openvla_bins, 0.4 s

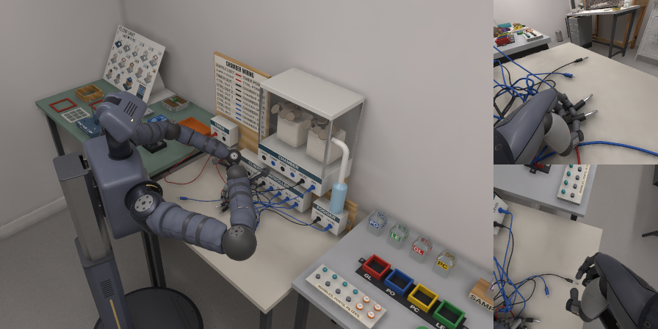R -6 174 1585, -14 24 96, 37 91 -17, 9, tips 18 30 106, 18 64 108, 7 43 74, -10 40 66, -22 39 60. L -100 183 1942, -41 84 35, -49 -53 69, 0, tips 18 -36 107, 18 -59 108, 6 -43 65, -10 -41 58, -22 -41 53. Base. Camera 2133, 1 -79 -61

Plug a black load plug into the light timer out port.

128 128 128 128 128 128 25 128 128 128 128 128 128 128 128 128 128 128 128 128 128 128 112 89 106 128 160 153 0 128 128 128 128 129 128 128 127 127 128 127 127 128 127 127 128 128 128
